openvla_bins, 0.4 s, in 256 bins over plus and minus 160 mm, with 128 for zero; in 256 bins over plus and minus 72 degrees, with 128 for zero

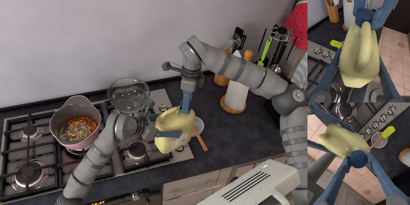R 126 8 1065, 0 68 74, 28 -71 65, 43. L 65 89 1102, 72 4 69, 52 63 -58, 86. Camera 1122, 0 -68 -73

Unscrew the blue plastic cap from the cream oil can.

128 126 129 128 80 76 76 128 128 128 128 128 128 167
